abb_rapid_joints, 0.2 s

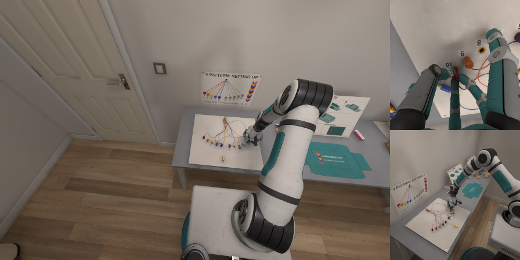R joints 16 50 101 8 28 -52, 581 -134 848, 5 5 -100, 88 47 7, 9, tips 0 -11 145, 90 -29 145, 9 11 145, -7 10 146, -89 -29 145. Torso joints 767. Base. Camera 15 193 1704, 58 6 -81, 10 -100 0
MoveAbsJ [16.3,49.8,100.6,8.3,27.9,-51.7], vmax, fine, tool0;
g_MoveTo 8.8;
Set_thumb [0.0,-10.8,144.7];
Set_index [89.6,-28.9,145.3];
Set_middle [8.5,11.1,145.4];
Set_ring [-7.4,10.0,145.5];
Set_little [-89.5,-29.3,145.0];
Set_torso [767.1];
Set_base [0.0,0.0,0.0];

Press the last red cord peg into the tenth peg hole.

MoveAbsJ [16.3,50.8,100.5,8.3,27.2,-51.9], vmax, fine, tool0;
g_MoveTo 0.0;
Set_thumb [0.0,10.7,129.7];
Set_index [90.3,-29.1,144.7];
Set_middle [-5.3,-6.1,131.4];
Set_ring [5.5,-7.2,131.3];
Set_little [-89.1,-29.2,145.2];
Set_base [0.1,-0.2,0.0];
